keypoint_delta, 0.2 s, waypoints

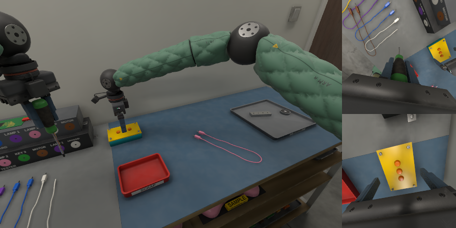R -246 406 617, 0 100 -1, -40 1 92, 110. L -350 221 365, 0 100 0, 42 0 91, 29. Base. Camera 487, -2 51 86, 100 4 0

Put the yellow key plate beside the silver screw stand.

R501519501 L500500500492499483508500517 B500500500
